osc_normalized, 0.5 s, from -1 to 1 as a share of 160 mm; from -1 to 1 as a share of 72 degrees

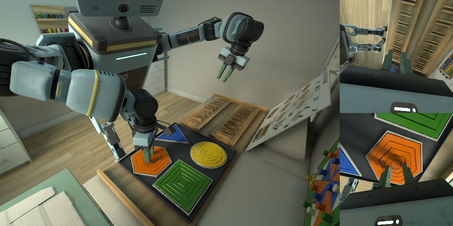R 471 -203 836, 2 0 -100, 50 -86 1, 30. L 516 227 1021, -34 0 -94, 94 0 -34, 20. Base. Camera 790 -460 1253, -56 65 -51, 76 65 -1

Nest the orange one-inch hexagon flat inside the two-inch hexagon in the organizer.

[0.018, -0.233, 0.238, 0.000, 0.000, -0.051, 0.46, 0.000, 0.000, 0.000, 0.000, 0.000, 0.000, 0.64, 0.000, 0.000, 0.000]
